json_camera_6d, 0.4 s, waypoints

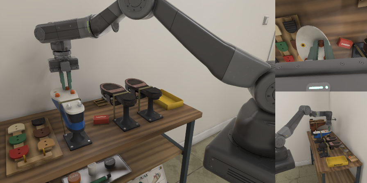R -307 -24 800, -1 93 38, 87 -18 47, 14. Base. Camera 452, 1 -93 -37
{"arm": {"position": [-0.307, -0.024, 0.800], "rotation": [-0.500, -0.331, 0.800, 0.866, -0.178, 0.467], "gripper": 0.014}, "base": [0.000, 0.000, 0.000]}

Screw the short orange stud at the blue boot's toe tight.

{"arm": {"position": [-0.306, -0.024, 0.801], "rotation": [-0.233, -0.367, 0.900, 0.972, -0.079, 0.220], "gripper": 0.009}, "base": [0.000, 0.000, 0.000]}
